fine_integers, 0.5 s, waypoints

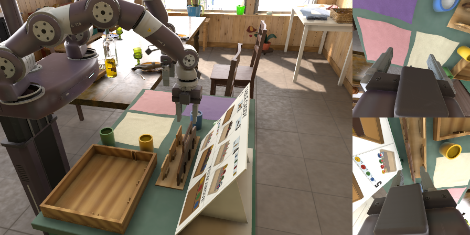R 552 -21 1043, 0 0 -100, -100 3 0, 45. L 409 301 1048, 0 0 -100, 0 -100 0, 94. Base. Camera 695 -816 1538, -19 83 -52, 98 21 -2
55172,-2058,104337,21904,-22460,17,4550,40881,30085,104805,31405,-2,-27,9400,0,0,0

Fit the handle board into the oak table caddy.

55411,-1886,94726,21647,-22786,95,4150,40899,30091,104793,31404,-1,-42,9400,-19,1,0
